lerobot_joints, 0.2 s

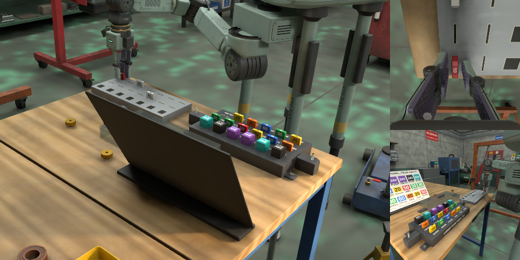R joints 95 105 -73 114 111 -99 -89, 569 -242 906, 0 0 -100, 93 37 0, 21. Torso joints 561. Base. Camera 1104 1175 1487, -45 -76 -47, -87 49 5
{"j1.pos": 94.8, "j2.pos": 104.8, "j3.pos": -72.7, "j4.pos": 113.5, "j5.pos": 110.5, "j6.pos": -99.4, "j7.pos": -89.0, "grip.pos": 17, "t1.pos": 560.6, "forward.pos": 0.0, "left.pos": 0.0, "turn_left.pos": 0.0}

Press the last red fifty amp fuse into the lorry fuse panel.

{"j1.pos": 94.8, "j2.pos": 104.8, "j3.pos": -72.7, "j4.pos": 113.5, "j5.pos": 110.5, "j6.pos": -99.4, "j7.pos": -89.0, "grip.pos": 0, "t1.pos": 560.6, "forward.pos": 0.0, "left.pos": -0.1, "turn_left.pos": 0.0}
